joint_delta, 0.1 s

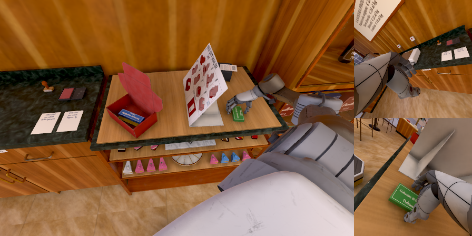R joints 7 67 -26 34 -47 72 65, 417 -702 33, 2 3 -100, 64 77 3, 81, tips 11 2 134, 25 100 136, 7 98 135, -12 99 131. L joints 10 74 5 132 51 -78 47, 562 452 402, 21 1 -98, -97 -9 -21, 40, tips 14 -22 134, 25 -79 136, 6 -78 135, -11 -79 132. Torso joints 917. Base. Head -36 50. Camera 116 -47 723, 52 -38 -76, -59 -81 0

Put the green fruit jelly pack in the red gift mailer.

R507493495488498500493492t501504500i500497500m500495500r500495500 L501500499500500500500501t499500500i499500500m500500500r500500500 B500500500
